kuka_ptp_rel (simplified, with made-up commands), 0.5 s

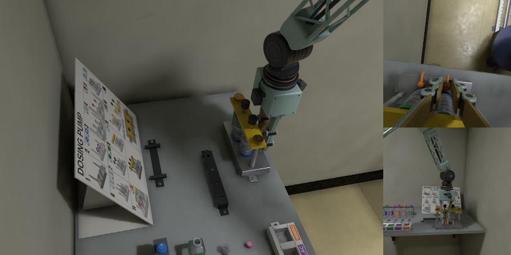R joints 71 42 110 -1 28 -70, 262 -689 70, -1 0 -100, 1 100 0, 22. Torso joints 167. Base. Camera 658 -42 885, -18 -66 -73, -98 22 4

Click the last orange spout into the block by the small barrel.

PTP_REL {A1 0.03, A2 -1.10, A3 -0.28, A4 0.02, A5 1.40, A6 -0.06}
